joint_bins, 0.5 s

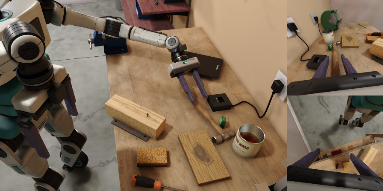R joints 121 51 -93 99 -67 107 -129, 423 -262 261, 0 0 -100, 0 100 0, 128. L joints 61 32 -53 50 109 -45 119, 744 186 57, 59 -66 -47, -75 -67 0, 50. Torso joints 371. Camera 747 -567 754, -22 69 -69, 96 30 -1

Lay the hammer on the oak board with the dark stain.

128 128 128 128 128 128 128 255 118 118 135 111 134 130 106 91 128
